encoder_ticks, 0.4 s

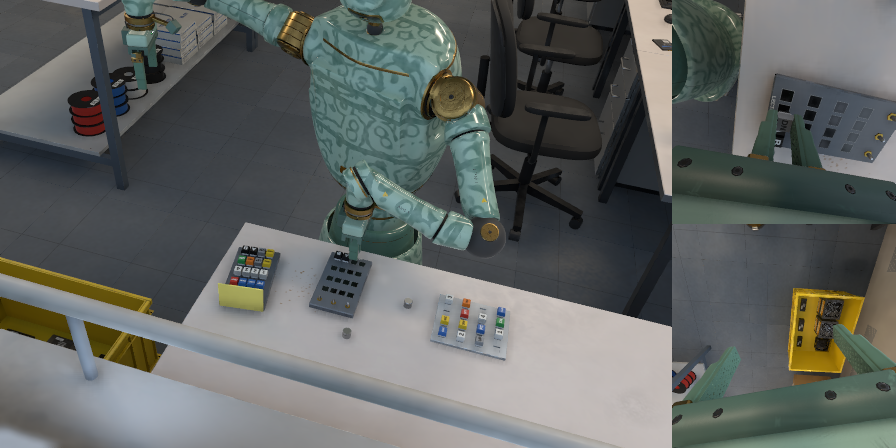R joints 145 75 -113 102 -126 134 -153, 443 -438 1054, 0 0 -100, 76 65 0, 110. L joints 51 45 -59 134 109 -136 59, 358 183 793, 0 2 -100, 92 40 1, 17. Torso joints 236. Base. Camera 1284 802 1817, -61 -45 -65, -64 77 7
3695,2903,767,3208,618,3574,304,110,2630,2557,1378,3569,3294,498,2720,17,236,0,0,2048

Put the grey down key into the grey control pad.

3695,2903,767,3208,618,3574,304,110,2579,2552,1394,3556,3225,521,2674,0,236,0,0,2048
